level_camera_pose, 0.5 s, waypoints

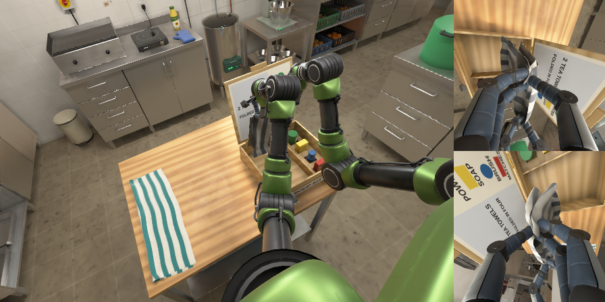R 167 554 709, -29 93 23, 17 28 -94, 0, tips 0 0 144, 12 20 144, -12 12 150. L 59 556 652, -10 94 33, -45 -34 83, 0, tips 0 6 143, 12 -10 145, -12 -7 147. Base. Camera 952, -8 76 64, 99 11 0
R542639427471593523517528406000t500500500i500500500m500500500 L515639413490594533455466583000t500500500i500500500m500500500 B500500500

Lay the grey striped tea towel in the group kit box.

R546638430471593522515527405000t500514493i500497499m500478490 L519639415490594533457466583000t500489494i500508497m500514493
